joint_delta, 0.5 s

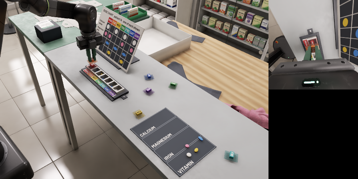R joints -20 51 65 0 64 -54, 649 152 77, 0 1 -100, 96 -27 0, 12. Torso joints 461. Base. Camera 80 -722 729, 54 55 -64, 71 -70 -1

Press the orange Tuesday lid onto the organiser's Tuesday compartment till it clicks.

R524509533497458381488
